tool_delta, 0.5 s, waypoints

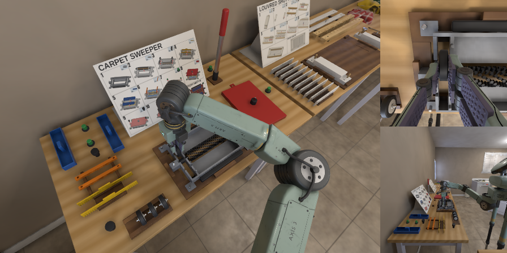R -36 607 338, -1 100 0, 82 1 58, 13. Base. Camera 694, 2 82 57, 100 -2 0

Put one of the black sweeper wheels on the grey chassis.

R500500510501500500496
